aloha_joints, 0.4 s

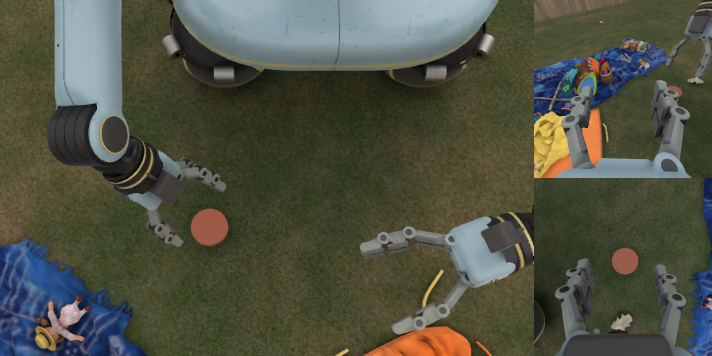R joints 13 8 88 34 -63 -69, 427 -207 157, 21 39 -90, 86 -51 -2, 82. L joints 30 0 63 85 -67 60, 541 36 268, 33 -91 -24, -94 -30 -16, 79. Torso joints 23. Camera 560 -99 888, -24 0 -97, 0 100 0
[0.527, 0.009, 1.097, 1.487, -1.166, 1.056, 0.76, 0.223, 0.141, 1.529, 0.589, -1.108, -1.200, 0.79, 0.023]

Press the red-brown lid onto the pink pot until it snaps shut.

done
